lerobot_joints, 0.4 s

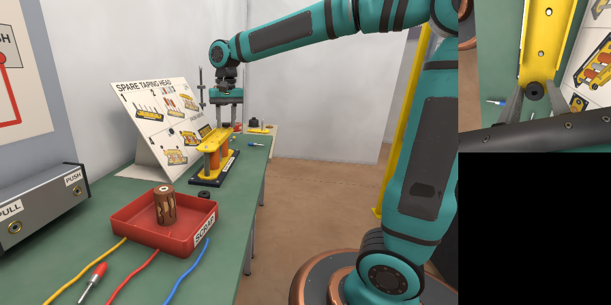R joints 24 -5 108 0 77 45, 552 -222 116, 0 0 -100, 93 36 0, 38. Camera 377 552 303, 19 -92 -35, -98 -21 0
{"j1.pos": 24.3, "j2.pos": -5.1, "j3.pos": 107.6, "j4.pos": -0.2, "j5.pos": 77.4, "j6.pos": 44.9, "grip.pos": 35}

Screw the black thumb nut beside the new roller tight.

{"j1.pos": 24.4, "j2.pos": -5.2, "j3.pos": 107.6, "j4.pos": 0.1, "j5.pos": 77.4, "j6.pos": -11.9, "grip.pos": 35}
